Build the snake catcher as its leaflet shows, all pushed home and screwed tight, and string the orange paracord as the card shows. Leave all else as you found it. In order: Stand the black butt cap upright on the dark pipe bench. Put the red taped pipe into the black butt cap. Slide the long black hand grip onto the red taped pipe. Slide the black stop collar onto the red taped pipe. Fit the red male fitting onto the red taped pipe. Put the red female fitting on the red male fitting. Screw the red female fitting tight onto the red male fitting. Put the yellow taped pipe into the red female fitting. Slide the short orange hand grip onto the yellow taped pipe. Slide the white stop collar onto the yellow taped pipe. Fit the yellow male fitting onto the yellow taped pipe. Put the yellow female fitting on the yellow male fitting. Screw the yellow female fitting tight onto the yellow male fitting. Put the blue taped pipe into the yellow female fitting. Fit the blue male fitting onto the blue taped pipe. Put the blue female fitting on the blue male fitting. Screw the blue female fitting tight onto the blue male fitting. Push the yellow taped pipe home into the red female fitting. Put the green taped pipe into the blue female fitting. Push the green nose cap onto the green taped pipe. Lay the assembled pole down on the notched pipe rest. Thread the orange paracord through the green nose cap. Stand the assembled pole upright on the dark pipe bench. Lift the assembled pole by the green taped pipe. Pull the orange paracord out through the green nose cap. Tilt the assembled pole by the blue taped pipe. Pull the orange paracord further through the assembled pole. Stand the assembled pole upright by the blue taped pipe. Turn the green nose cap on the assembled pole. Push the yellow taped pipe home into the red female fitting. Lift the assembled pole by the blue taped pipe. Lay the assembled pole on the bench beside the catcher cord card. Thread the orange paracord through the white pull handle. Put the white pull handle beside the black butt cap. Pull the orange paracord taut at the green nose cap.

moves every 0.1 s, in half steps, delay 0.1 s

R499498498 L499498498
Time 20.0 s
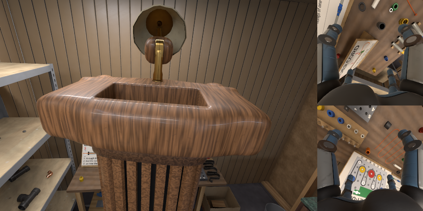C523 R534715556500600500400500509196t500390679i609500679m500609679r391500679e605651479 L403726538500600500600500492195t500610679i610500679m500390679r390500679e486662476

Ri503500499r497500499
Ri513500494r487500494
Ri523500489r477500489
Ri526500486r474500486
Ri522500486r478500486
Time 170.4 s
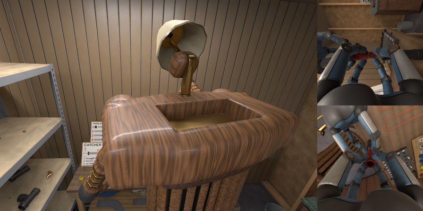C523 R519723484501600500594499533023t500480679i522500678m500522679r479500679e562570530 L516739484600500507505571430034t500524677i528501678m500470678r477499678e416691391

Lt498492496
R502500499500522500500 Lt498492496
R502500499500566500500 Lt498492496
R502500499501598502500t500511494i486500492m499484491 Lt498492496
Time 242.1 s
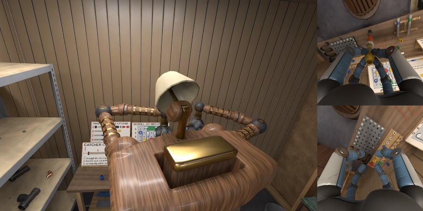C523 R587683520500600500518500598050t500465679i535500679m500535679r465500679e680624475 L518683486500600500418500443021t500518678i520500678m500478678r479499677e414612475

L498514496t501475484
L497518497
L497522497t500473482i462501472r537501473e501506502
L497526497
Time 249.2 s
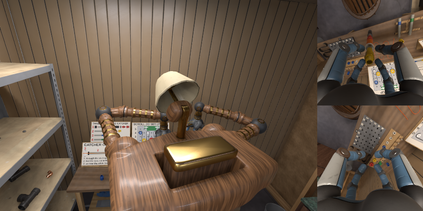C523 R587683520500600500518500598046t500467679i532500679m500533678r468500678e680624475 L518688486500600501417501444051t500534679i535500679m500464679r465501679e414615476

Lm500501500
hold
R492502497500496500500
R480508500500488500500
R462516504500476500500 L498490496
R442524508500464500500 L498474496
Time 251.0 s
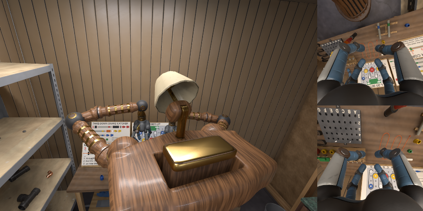C523 R536707530500600499417501556046t500467679i533500679m500533678r468500678e639641519 L475671484501600500417501444050t500534679i535500679m500465679r465500679e380616444

R421536505501448502500 L394516493e447534416
R421536500501448502500 L396518494e458496407
R423536495503450501500 L398518493e464490404
R425534490503450501500 L398514493e469514415
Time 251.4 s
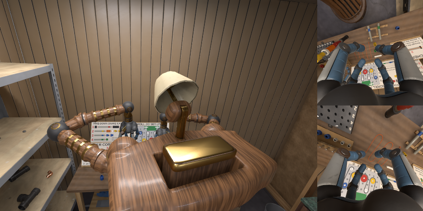C523 R518715532501600499402501519046t500467679i533500679m500533678r468500678e622646527 L451675483501600500417500444050t500534679i535500679m500465679r465500679e367620423

R424536486501450502500 L398516493e473530424
R423534484501450502500 L400516492e478532431
R424536481501450502500 L401516494e482530436
R425536479501450502500 L405516494e487524442
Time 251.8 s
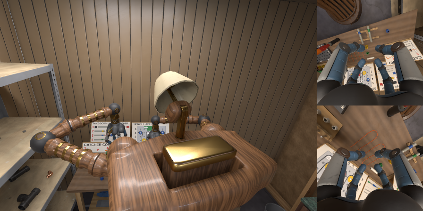C523 R501724529501600499402501480046t500467679i533500679m500533678r468500678e604649532 L428679482501600500417500444050t500534679i535500679m500465679r465500679e361625404

R425536479501450502500 L421514494e497486449
R426536481501450502500 L445508494e501472462
R428534482501450502500 L468502497e501486482
R426534482502450504500 Le502494499
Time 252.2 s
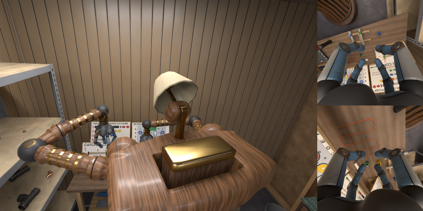C523 R481733525501600499420500439046t500467679i533500679m500533678r468500678e582654534 L409682481501600500417500444050t500534679i535500679m500465679r465500679e359624390

R426536481502450504500 L500500500
R426536481501448502500e416516489
R424538481501448502500e415514485
R425542479501450502500e418516482
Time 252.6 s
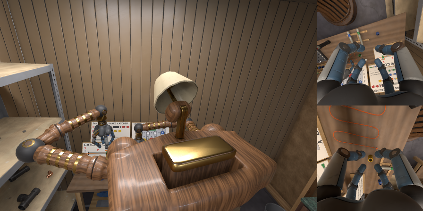C523 R466741522501600499446500416046t500467679i533500679m500533678r468500678e568657532 L408683481500600500417500444050t500534679i535500679m500465679r465500679e359624390

R435550481501456502500
R449562488502466504500
R470566492502478504500
R491556495 L506496499
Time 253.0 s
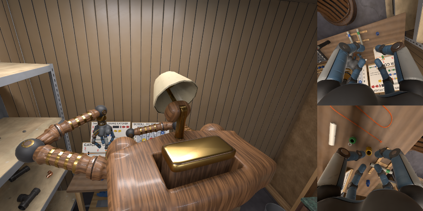C523 R449755518501600499480499402046t500467679i533500679m500533678r467500678e550664527 L408683481500600500417500444050t500534679i535500679m500465679r465500679e359624390

R502534499
R504514498501500502500e492504497
hold
hold
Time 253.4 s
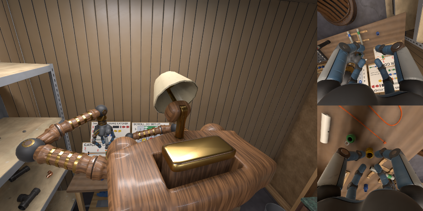C523 R449761518500600500482500402046t500467679i533500679m500533678r467500678e550667527 L408682481500600500417500444050t500534679i535500679m500465679r465500679e359623390

hold
hold
hold
L506498499
L506498499
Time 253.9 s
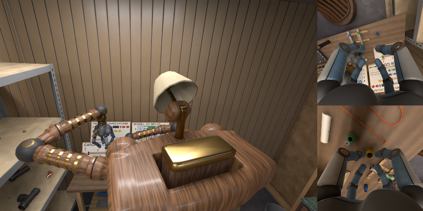C523 R449761518500600500482500402046t500467679i533500679m500533678r467500678e550666527 L408682481500600500417500443050t500534679i535500679m500465679r465500679e359624390

L506498499
hold
hold
R502510499t500501500i499500500
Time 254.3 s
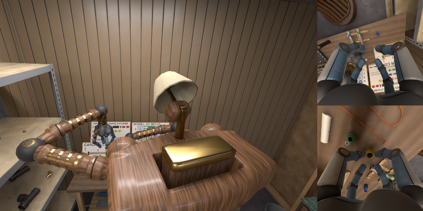C523 R449761518500600500482500402046t500467679i533500679m500533678r467500678e550666527 L409682481500600500417500444050t500534679i535500679m500465679r465500679e359624391

R502524499t500502499i497500499m500497499r502500499
R504538498t500507497i490500496m500491496r509500496
R504546498t500502499i497500499m500498499r502500499
R504542498t500505498i492500497m500493497r507500497
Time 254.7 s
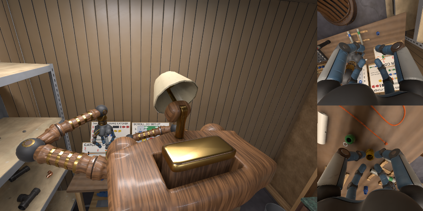C523 R448766518500600500482500402041t500470678i529500678m500530677r470500677e549669526 L409682481500600500417500444050t500534679i535500679m500465679r465500679e359624391

R504528498t500508497i489500495m500489496r511500496
R504514498t500509496i488500494m500488495r512500495
Rt500494503i509500504m500507504r493500504
Rt500491504i512500505m500512505r489499505
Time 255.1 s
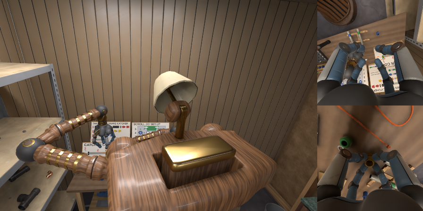C523 R449773518500600500482500402025t500477675i521500674m500521674r478501674e549674524 L409682481500600500417500444050t500534679i535500679m500465679r465500679e359624391

Rt500490505i514500506m500513506r488499506
R503498501t500500501i501500502m500501502r498500502
Rt500506500i495500500m500496500r505500500
Rt500507499i493500499m500493499r508500499
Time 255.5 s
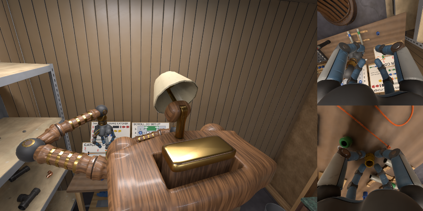C523 R449773518500600500482500402046t500468680i533500680m500533680r467500680e549674524 L409682481500600500417500444050t500534679i535500679m500465679r465500679e359624391

R502498499t500506499i493500499m500494499r507500499
Rt500506500i494500500m500495500r506500500
R502498499i495500500m500495500r506500500
Rt500505500i494500500m500495500r506500500
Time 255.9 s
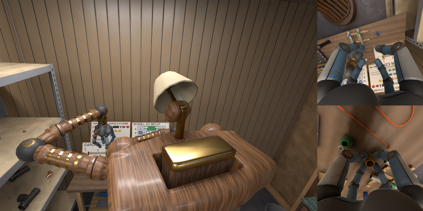C523 R449773518500600500482500402029t500476679i525500679m500525679r475500679e549674524 L409682481500600500417500444050t500534679i535500679m500465679r465500679e359624391

Rt500501500i494500500m500499500r503500500
Rt500504498i494500497m500494497r506500497
Rt500509495i487500492m500487493r514500492
Rt500511494i485500490m500484491r517500490
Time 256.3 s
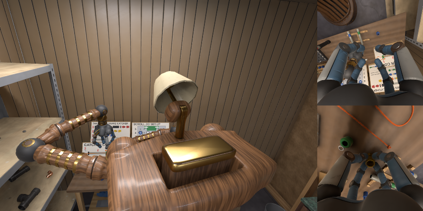C523 R449773518500600500482500402025t500479679i522500680m500523679r478500680e549674524 L409682481500600500417500444050t500534679i535500679m500465679r465500679e359624391

Rm500485492r516500491
Ri486500492m500486493r515500492
R504494498 Lt500503500i503500500m500497500r497500500
R504478498e495486502 Lt500504500i504500500m500496500r496500500
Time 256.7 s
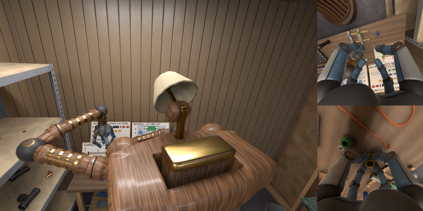C523 R449773518500600500482500402023t500480679i521500678m500522678r479500679e549674524 L409682481500600500417500444050t500534679i535500679m500465679r465500679e359624391

R502458499e499472507
R502430499
R505408496
R513398494500492500500i485500492m500485492r516500491e511448515
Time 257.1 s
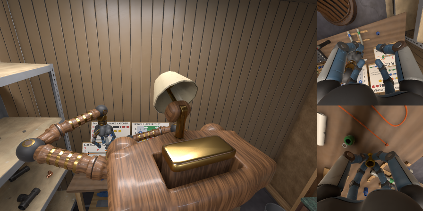C523 R449764518500600500482500402023t500480679i521500678m500522678r479500679e550668526 L409683481500600500417500444057t500538679i538500679m500461679r462500679e359624391

R522394490500480500500t500511494i483500491m500483491r518500490e521440517
R533396485500470500500t500513493i481500490m499481490r520500489e527444516
R543400479499462498500i480500489m499480489r521500488e531444515 L506498499499500498500
R550404475499454498500e534444513 L516496502499500492500
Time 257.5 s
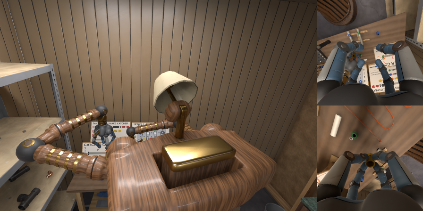C523 R453742516499600501495501400023t500480678i521500678m500522678r479500679e556655530 L409682481500600500417500444058t500538679i539500679m500461679r461500679e359624391

R557406475499448498500e538448512 L528496505496500482500
R558408474499446498500e542450510 L547496507493500470500
R556408473499448498500e543452507 L562496512492500458500e497528519
R556406473497448497500e541452504 L570496515491500451500e495570528
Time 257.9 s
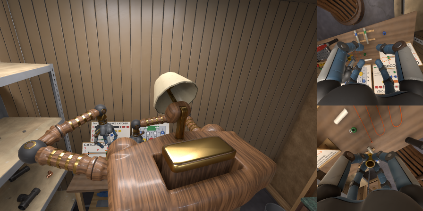C523 R466718510499600502537502407022t500480678i521500678m500522678r479500679e569640534 L417682483518598496419513443058t500538679i539500679m500461679r461500679e358629394

R558408472497446497500e543454503 L576498514491500449500
R557410475499446498500e539456500 L577500516492500447500
R557408475499448498500e539458498 L577498516491498445500
R558406472499448498500e540462497 L578500513491500445500
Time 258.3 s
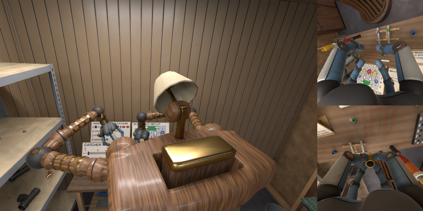C523 R476701505499600501567502426022t500480678i521500678m500522678r479500679e577632534 L432681486549586490427535442058t500538679i539500679m500461679r461500679e358645399

R558408472499446498500e538466496 L578500513492500447500
R558410472498446496500e535466495 L578500513490500448500
R562414472498446496500e537472494 L578500513490500448500
R568424470499446498500e541484495 L579502515492498447500
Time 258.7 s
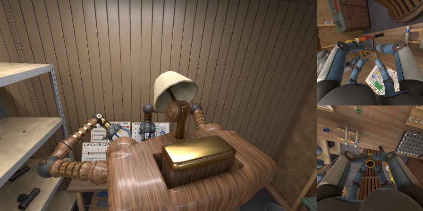C523 R488681499499600501591501458022t500480678i521500678m500522678r479500679e586623533 L450680489579559484446557438058t500538679i539500679m500461679r461500679e362666404

R574438465497446499500e546494495 L583504514492498447500
R583458461498446496500 L590508510492500449500
R590478460498448496500 L596516510491500451500e566620516
R590494460497450497500 L599530502492500462500e566604510
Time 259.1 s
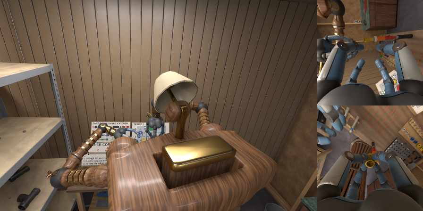C523 R504667492499600502600501498022t500480678i521500678m500522678r479500679e598620531 L469680492596522481471569433058t500538679i539500679m500461679r461500679e372691408

R583506461499456498500 L599540495495498474500e561586504
R559518471499470498500 L592544490498498486500e547562503
R534524483498484496500 L583544485e535542504
R512516492497492497500 L570536484e525528506
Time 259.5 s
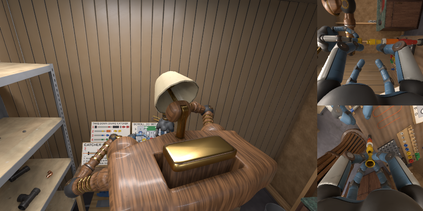C523 R521668484499600502596501529022t500480678i521500678m500522678r479500679e609627530 L490687491598500481487570430058t500538679i539500679m500461679r461500679e385711409

L562526486e519520509
Rm500481489 L553516487e516512511
L549508487e512508512
L545502489e510506513
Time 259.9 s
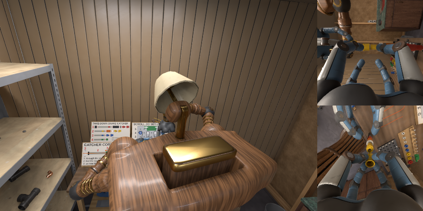C523 R522670484500600500594500533022t500480678i521500678m500522678r479500679e610629530 L504694489598500481487570430058t500538679i539500679m500461679r461500679e390716411

L543500489e510504513
L540500491e510504513
L533500492e510504513
L519498494
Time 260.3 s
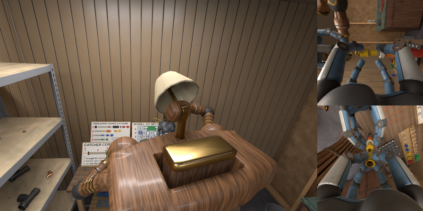C523 R522670483500600500594500533022t500480678i521500678m500522678r479500679e610629530 L514694487598500481487570430058t500538679i539500679m500461679r461500679e392717413

L507498497
hold
hold
hold
hold
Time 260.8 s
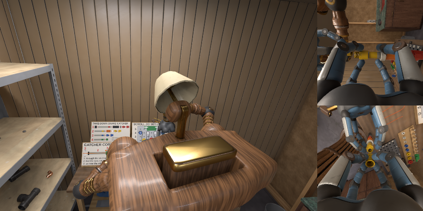C523 R522670484500600500594500533022t500480678i521500678m500522678r479500679e610629530 L517694486598500481487570430058t500538679i539500679m500461679r461500679e393718414

R500498496 L498500496
hold
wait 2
R499500498
R496502500
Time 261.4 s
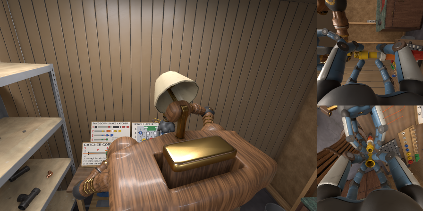C523 R522670483500600500594500533022t500480678i521500678m500522678r479500679e610629530 L516694486598500481487570430058t500538679i539500679m500461679r461500679e393718413

R492504501
R490504502
R491504500
R491504500
